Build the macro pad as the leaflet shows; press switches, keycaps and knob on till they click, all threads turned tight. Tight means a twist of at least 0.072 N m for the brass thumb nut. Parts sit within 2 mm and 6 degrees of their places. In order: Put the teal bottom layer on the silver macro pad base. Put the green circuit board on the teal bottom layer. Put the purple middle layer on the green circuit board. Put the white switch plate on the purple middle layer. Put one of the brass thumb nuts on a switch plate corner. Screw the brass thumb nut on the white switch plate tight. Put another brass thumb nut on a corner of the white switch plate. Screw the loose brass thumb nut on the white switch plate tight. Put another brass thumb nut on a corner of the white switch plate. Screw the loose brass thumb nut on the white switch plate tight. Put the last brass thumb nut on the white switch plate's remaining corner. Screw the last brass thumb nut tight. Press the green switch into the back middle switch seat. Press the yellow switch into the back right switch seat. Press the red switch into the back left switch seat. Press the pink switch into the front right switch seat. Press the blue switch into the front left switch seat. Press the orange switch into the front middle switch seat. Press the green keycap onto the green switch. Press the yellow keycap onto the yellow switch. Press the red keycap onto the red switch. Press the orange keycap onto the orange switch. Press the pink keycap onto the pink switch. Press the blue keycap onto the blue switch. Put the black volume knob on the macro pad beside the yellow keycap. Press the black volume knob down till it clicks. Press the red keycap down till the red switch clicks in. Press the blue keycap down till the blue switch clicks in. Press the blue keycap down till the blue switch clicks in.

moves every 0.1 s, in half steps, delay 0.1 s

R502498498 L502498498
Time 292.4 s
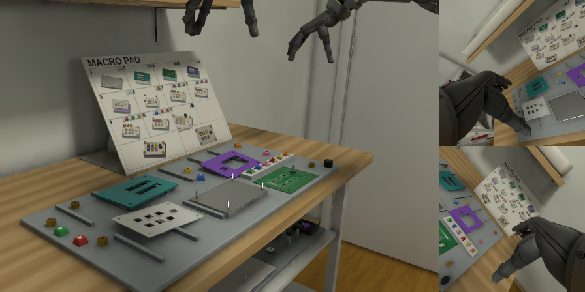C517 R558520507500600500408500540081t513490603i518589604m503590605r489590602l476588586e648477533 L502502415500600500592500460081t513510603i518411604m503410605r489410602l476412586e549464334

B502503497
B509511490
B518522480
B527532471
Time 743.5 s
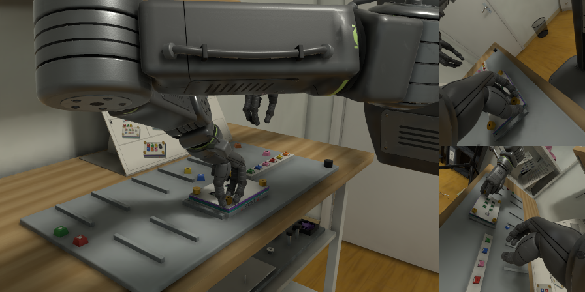C517 R527553481500600500415500448021t512522605i520556605m505556605r492534556l482533550e616498516 L506576419500600500431500427015t516477605i520447606m500452606r491465552l482466546e473505337

Lt499488497i498509498m504507498
Lt496489498i499510498m504504499
hold
Lt496491498m502501499
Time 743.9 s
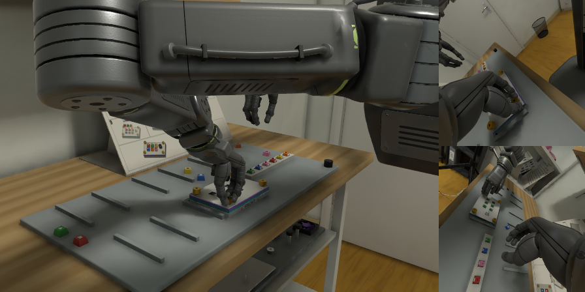C517 R527553481500600500414500448021t512522605i520556605m505556605r492534556l482533550e616498516 L506576419500600500431500427007t516472604i518450605m504455605r491465552l482466546e473505337

Lt496490497i500508498
Li501508498m502501499
Lt496489497i501509498
Lm502502498
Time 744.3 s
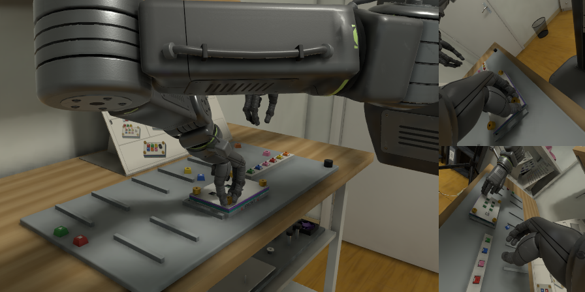C517 R527553481500600500414500448021t512522605i520556605m505556605r492534556l482533550e616498516 L506576419500600500431500427008t514472605i520452605m506453606r491465552l482466546e473505337

Lt498488497i499509498
Lt499488497m501503498
Lt498499500i502502500m501499500
Lt497501500i503500500m500497500
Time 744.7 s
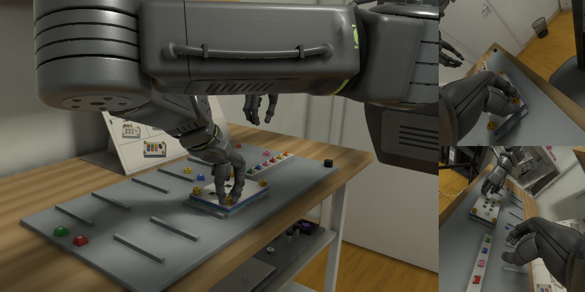C517 R527553481500600500414500448021t512522605i520556605m505556605r492534556l482533550e616498516 L506576419500600500431500427008t510472605i521454606m508451606r491465552l482466546e473505337

Lt497503500i504498500m499495500
Lt499503499m498497499
Lt503504500i500496500m496500500
Lt508503500i496494500m493504500
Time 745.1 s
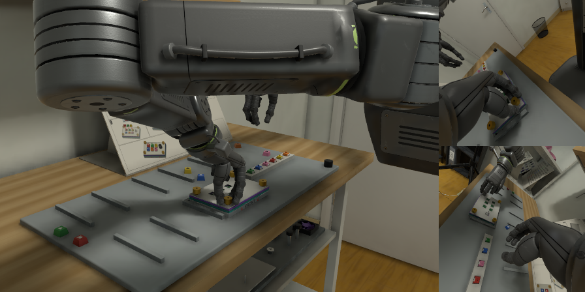C517 R527553481500600500415500448021t512522605i520556605m505556605r492534556l482533550e616498516 L506576419500600500431500427013t507475605i526452606m507447605r491465552l482466546e473505337

Lt510501500i494494499m494506500
Lt507498499i494497499m496506499
Lt503494499i496502499m500506499
Lt499489498i497507499m503506499
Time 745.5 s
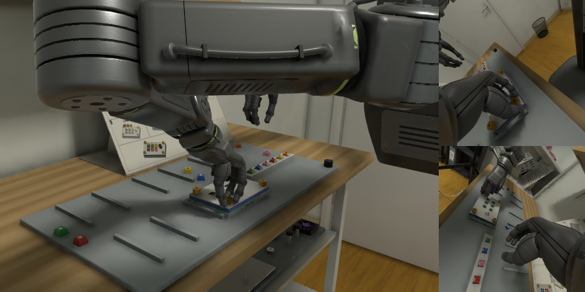C517 R527553481500600500414500448021t512522605i520556605m505556605r492534556l482533550e616498516 L506576419500600500431500427014t517476604i519447605m500453605r491465552l482466546e473505337

Lt498487498i498509499m504506499
Lt496490498i499508498m503503499
Li500508498m502501499
Lt496491497
